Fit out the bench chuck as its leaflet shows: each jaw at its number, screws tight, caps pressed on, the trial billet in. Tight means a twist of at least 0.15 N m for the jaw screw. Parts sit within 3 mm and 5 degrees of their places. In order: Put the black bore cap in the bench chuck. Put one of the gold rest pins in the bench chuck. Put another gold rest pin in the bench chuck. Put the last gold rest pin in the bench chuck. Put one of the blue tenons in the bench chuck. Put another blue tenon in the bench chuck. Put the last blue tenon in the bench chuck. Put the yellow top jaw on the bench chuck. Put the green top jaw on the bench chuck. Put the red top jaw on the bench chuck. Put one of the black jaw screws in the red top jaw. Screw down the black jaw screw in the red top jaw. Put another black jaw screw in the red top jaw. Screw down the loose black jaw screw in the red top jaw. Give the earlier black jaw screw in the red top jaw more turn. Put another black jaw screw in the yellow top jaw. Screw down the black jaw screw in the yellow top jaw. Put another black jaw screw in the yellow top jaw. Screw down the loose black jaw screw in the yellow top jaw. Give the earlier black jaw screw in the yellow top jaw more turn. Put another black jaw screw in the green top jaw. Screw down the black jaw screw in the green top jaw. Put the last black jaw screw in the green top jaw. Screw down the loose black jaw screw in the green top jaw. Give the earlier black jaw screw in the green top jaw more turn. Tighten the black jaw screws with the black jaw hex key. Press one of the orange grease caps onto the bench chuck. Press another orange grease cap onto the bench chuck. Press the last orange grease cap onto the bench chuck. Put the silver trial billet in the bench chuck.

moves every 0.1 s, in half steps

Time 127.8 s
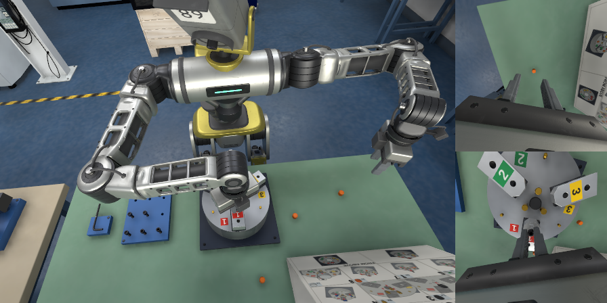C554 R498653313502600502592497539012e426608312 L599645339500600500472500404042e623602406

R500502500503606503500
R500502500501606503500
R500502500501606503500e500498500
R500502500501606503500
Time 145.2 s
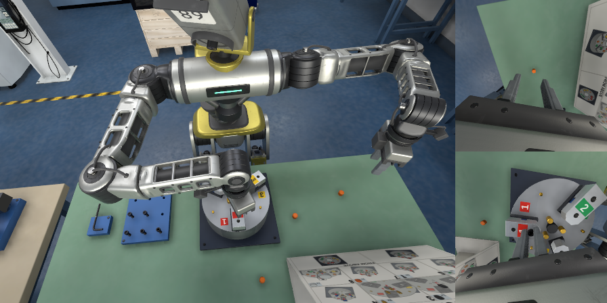C554 R498654313500600500458500591012e427608312 L599645339500600500472500404042e623602406

hold
hold
R500498500500500500510
R500498500500500500508
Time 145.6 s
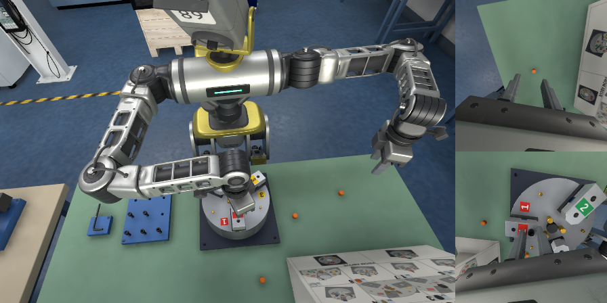C554 R498653313500600500458500591022e427608312 L599645339500600500472500404042e623602406

hold
hold
hold
hold
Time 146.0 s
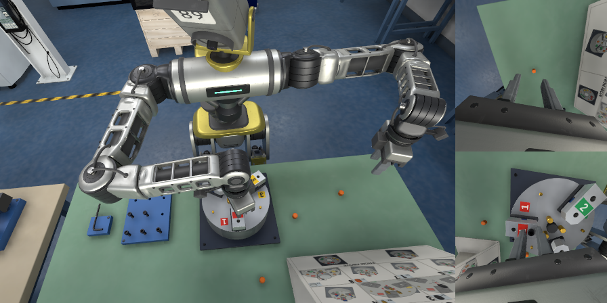C554 R498653313500600500458500591020e427608312 L599645339500600500472500404042e623602406

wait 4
R500502500
hold
hold
hold
R500486500
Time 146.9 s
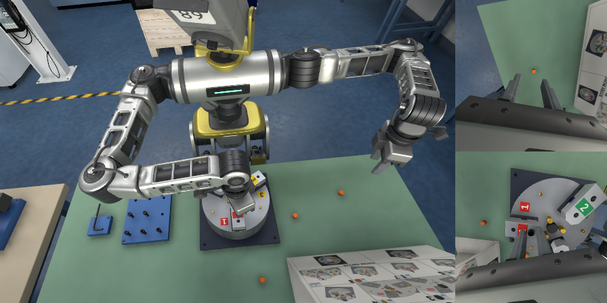C554 R498654313500600500458500591020e427608312 L599645339500600500472500404042e623602406

R496476501500496500500
R473480498500472500500
R447492493500446500505
R433500493500434500500
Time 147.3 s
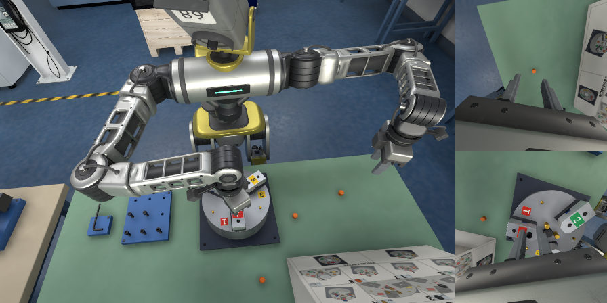C554 R493650312500600500440500580025e421606313 L599645339500600500472500404042e623602406

R430508494500430500500
R430512494500428500500
R431512492502426501500
R431514492502426501500
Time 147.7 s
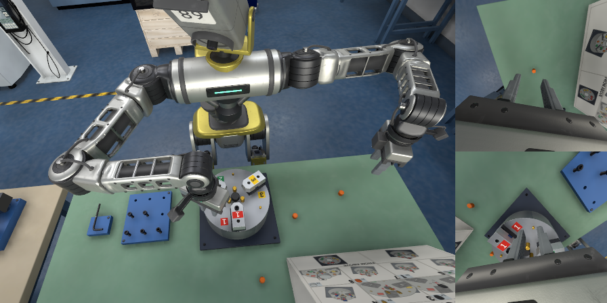C554 R478652311500600500408500539025e407607318 L599645339500600500472500404042e623602406

R430516494500428500500
R430516494500428500500
R431516492499428502500
R431518492499428502500
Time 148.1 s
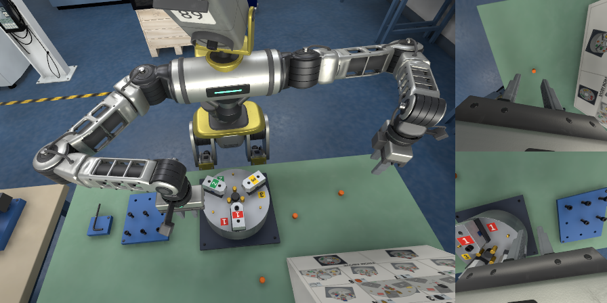C554 R463656309500600500401500487025e393608327 L599645339500600500472500404042e623602406

R430522494500428500500
R430524494500426500500
R431524492500426500500
R433528493500428500500
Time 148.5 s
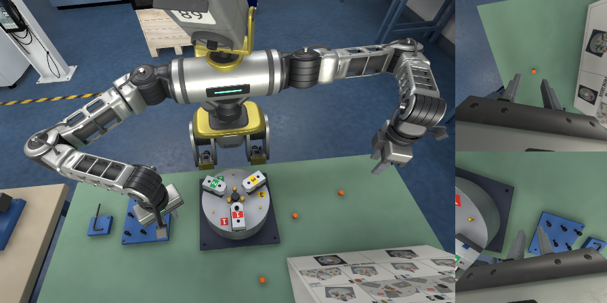C554 R448660307500600500422500437025e382609337 L599645339500600500472500404042e623602406

R435532493500432500500
R447538495500446500500
R463538496500462500500
R480534498499480502500
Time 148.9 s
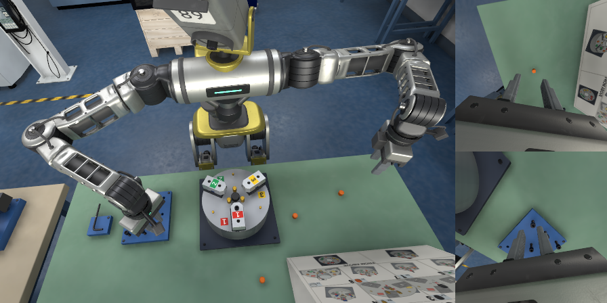C554 R437668306500600500453500412025e376610346 L598645339500600500472500404042e623602406

R494526498499492502500
R500516500
R500506500
hold
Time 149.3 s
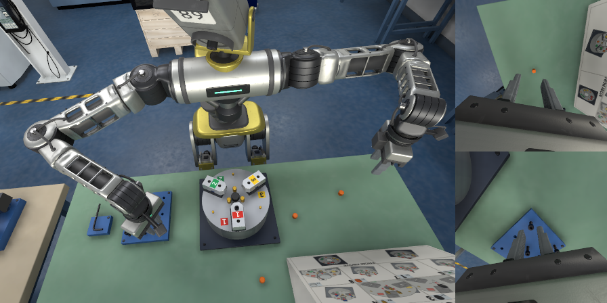C554 R436672306500600500456500410025e376611346 L599645339500600500472500404042e623602406

hold
R502510501
R503520499
R503524499e504502495
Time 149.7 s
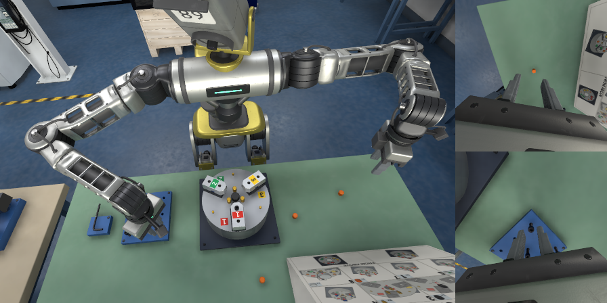C554 R436675306500600500456500410025e376611346 L599645339500600500472500404042e623602406

R502520501
R500514500
R500510500
hold
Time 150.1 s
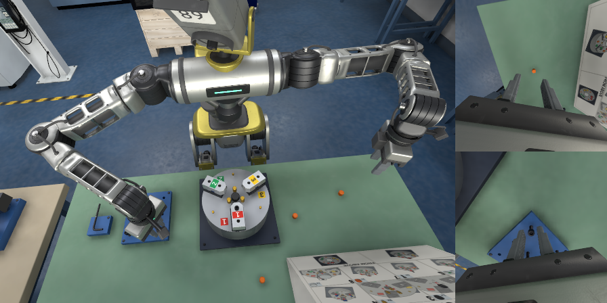C554 R436678306500600500456500410025e376612345 L599645339500600500472500404042e623602406

R500502500
R500500500500500500475
hold
hold
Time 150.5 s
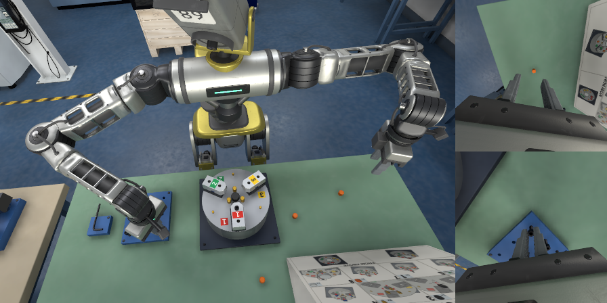C554 R436678306500600500456500410011e377612345 L599645339500600500472500404042e623602406

hold
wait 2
R500490500
R500480500
R500470500
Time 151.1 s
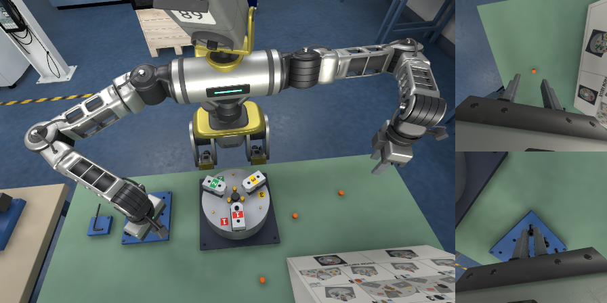C554 R436675306500600500456500410011e376611345 L599645339500600500472500404042e623602406

R504464499500496500500
R521458499500470500500
R540454499503444499500
R551454498502428501500
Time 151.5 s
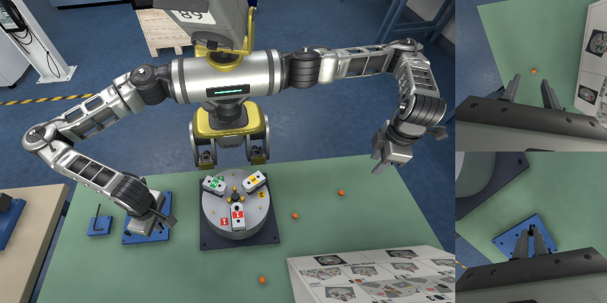C554 R442666306500600500482500402011e378609342 L599645339500600500472500404042e623602406

R554458497500424500500
R555464499500424500500
R553466499500424500500e537486459
R553468499500424500500e538484460
